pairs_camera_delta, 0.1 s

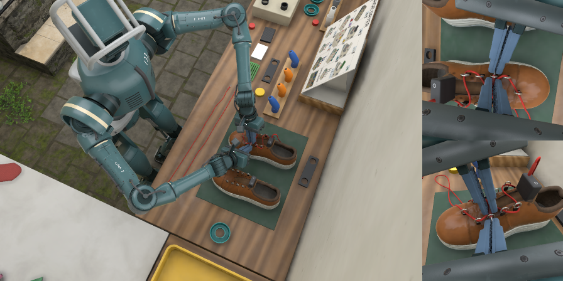R 152 32 1432, 62 -31 72, 79 32 -53, 2. L 166 -3 1433, 19 71 68, -78 -31 54, 5. Base. Camera 1392, -2 -43 -90

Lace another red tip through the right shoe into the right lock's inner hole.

R: position x=+0 y=+0 z=+0 grip=-2 | L: position x=+0 y=+0 z=+0 grip=+15 | base forward=+0 left=+0 turn_left=+0.0
